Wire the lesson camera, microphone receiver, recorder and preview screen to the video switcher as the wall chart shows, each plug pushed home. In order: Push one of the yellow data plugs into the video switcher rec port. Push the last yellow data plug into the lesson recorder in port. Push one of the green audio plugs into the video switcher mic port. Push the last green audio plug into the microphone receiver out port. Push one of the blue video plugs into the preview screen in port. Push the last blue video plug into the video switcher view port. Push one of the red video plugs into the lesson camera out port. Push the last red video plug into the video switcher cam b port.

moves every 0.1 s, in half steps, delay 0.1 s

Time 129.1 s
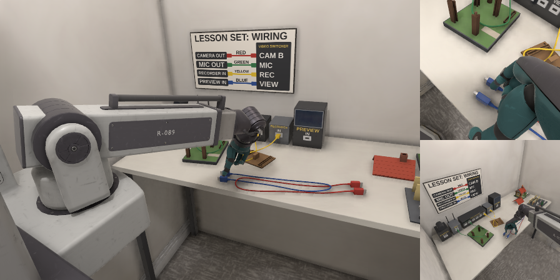C525 R502635473458588478510529595042t515505621i515588621m506536587r491531578l481532570e503579442

R502538501
R502536504
R504524522500508500500
R508510539500516500500
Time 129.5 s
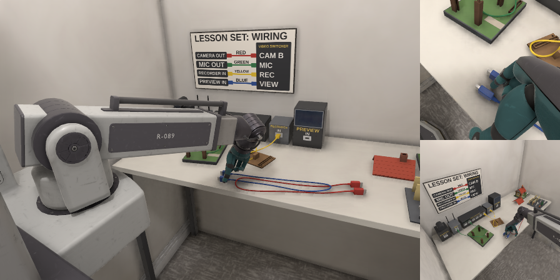C525 R502643472458588475509531595043t515505620i515590621m506536587r491531578l481532570e504584443

R510502543500518500500
R509500540500520500500
R510500538500520500500
R513500538501520498500
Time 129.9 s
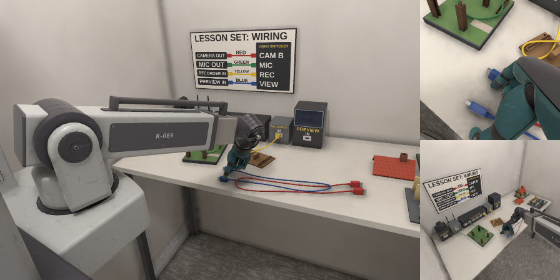C525 R503644481455587481521531593043t515505620i515590621m506536587r491531578l481532570e504586448

R516500537501520498500
R515498534500518500500
R508488520500512500500
R501478503t500501499i500499497
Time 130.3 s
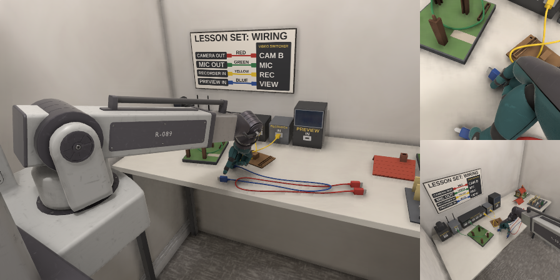C525 R506643489453587487534531588043t515505620i515590621m506536587r491531578l481532570e504586453

R498476496t500505493i500495492
R501478498503500499500t500508488i500492488
R502480501507500497500t501511487i501491486
R502484501512500496500t502510491i502490491
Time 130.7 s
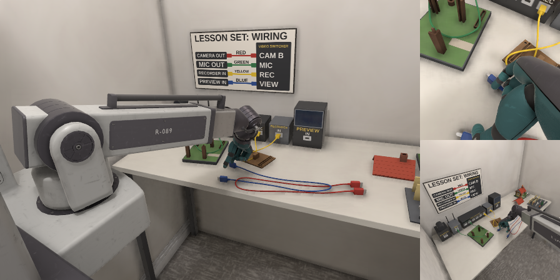C525 R506639489453588489536530588035t515510614i515584615m506536587r491531578l481532570e503582453

R500496500521502495500t502510494i502490495
R500508500528504495500t501510497i501490499
R500516500532504492500t500510498i500494499
R500518500531504490500t500504500i501495500
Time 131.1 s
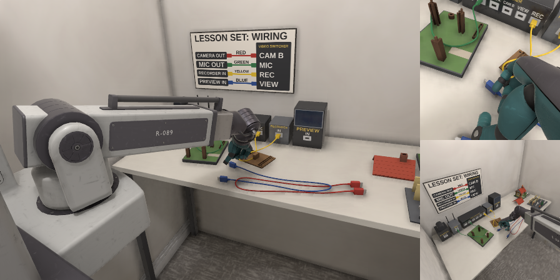C525 R506637490457590502539516591016t517523604i517572605m506536587r491531578l481532570e501583447

R500518500530502491500t500501500i501495500
R499518502527502492500
R502514501522504493500t500501500
R503508499515502496500t500502500
